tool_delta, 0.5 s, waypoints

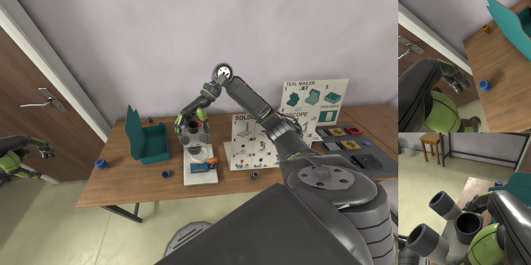R -22 359 304, 3 83 -55, -100 -1 -7, 80, tips 14 -5 124, 23 90 126, 5 91 126, -10 43 56, -22 42 51. L -448 342 182, 0 100 1, 20 1 -98, 46, tips 16 -16 124, 23 -77 125, 6 -77 126, -10 -40 66, -22 -39 59. Base. Head -28 48. Camera 669, 0 75 66, 100 0 0

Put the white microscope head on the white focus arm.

R502503498500500500486t504530502i499475498m500478495r500500500l501500500 L497501501500500500501t500501500i500499501m500499500r500501499l500499499 B498485505
